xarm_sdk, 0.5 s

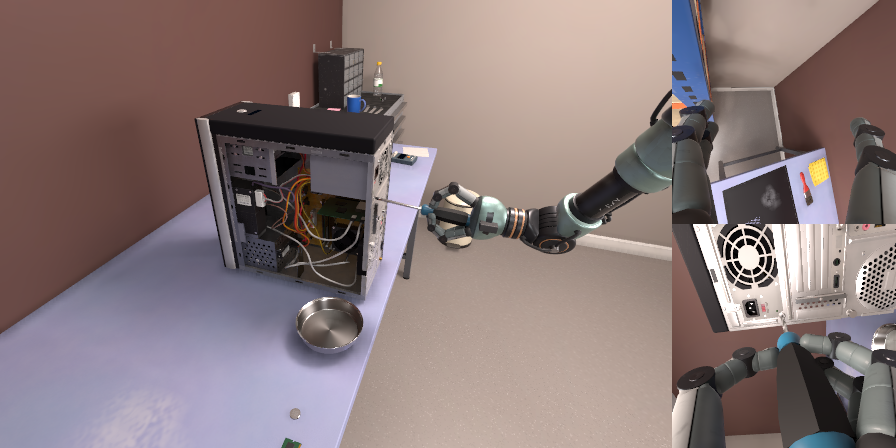R 286 -679 282, 100 2 2, 2 8 -100, 10, tips 0 -11 128, 12 21 130, -12 11 127. L 460 638 678, 48 49 -73, 88 -20 43, 126, tips 0 75 145, 12 -74 147, -12 -74 147. Camera 250 -22 631, 29 -80 -52, -94 -34 1
right.set_servo_cartesian([285.9, -678.8, 282.1, -88.9, 4.3, -88.5])
right.set_gripper_position(67)
right.move_thumb(0.0, -10.8, 127.6)
right.move_index(11.5, 21.4, 129.9)
right.move_middle(-11.5, 11.1, 126.7)
left.set_servo_cartesian([459.8, 637.9, 677.7, 149.3, -31.8, 94.2])
left.set_gripper_position(850)
left.move_thumb(0.0, 75.1, 145.4)
left.move_index(11.5, -74.1, 146.5)
left.move_middle(-11.5, -74.1, 146.5)

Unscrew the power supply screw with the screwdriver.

right.set_servo_cartesian([289.3, -680.5, 283.2, -88.0, -59.4, -90.9])
right.set_gripper_position(0)
right.move_thumb(0.0, -2.1, 121.5)
right.move_index(11.5, 11.3, 125.8)
right.move_middle(-11.5, 7.6, 124.9)
left.set_servo_cartesian([460.5, 638.4, 677.2, 149.4, -31.7, 94.2])
